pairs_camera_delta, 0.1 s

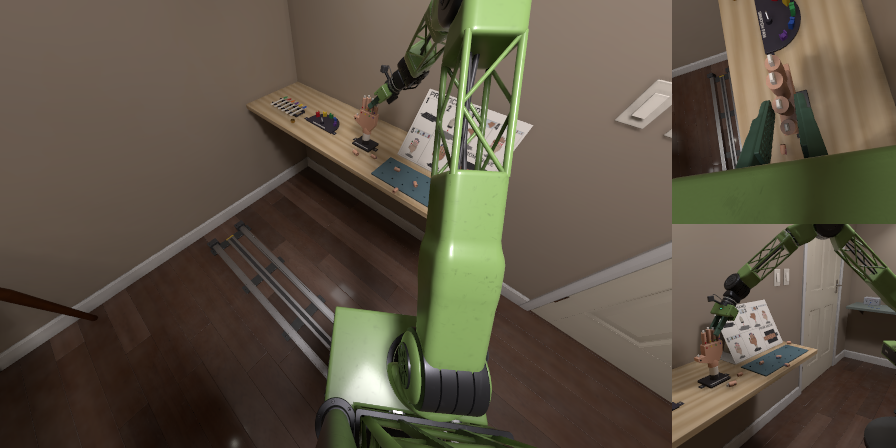R 160 -533 1010, -48 8 88, 69 -58 43, 26. Base. Camera 725, 0 -58 -82

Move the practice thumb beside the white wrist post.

position x=+7 y=-4 z=-19 rotation rx=-0.5 ry=+0.2 rz=-0.1 | base forward=+0 left=+0 turn_left=+0.0
